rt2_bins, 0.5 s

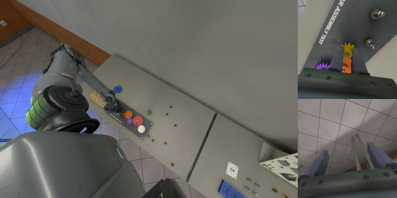R 20 -440 95, 0 0 -100, 0 100 0, 94. L 117 351 57, 0 -1 -100, 72 69 0, 23. Base. Head 54 69. Camera 193 45 929, 21 29 -93, 81 -59 0

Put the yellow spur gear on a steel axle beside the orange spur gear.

0 128 128 128 128 128 128 0 128 128 124 128 128 128 158 128 128 128 128 128
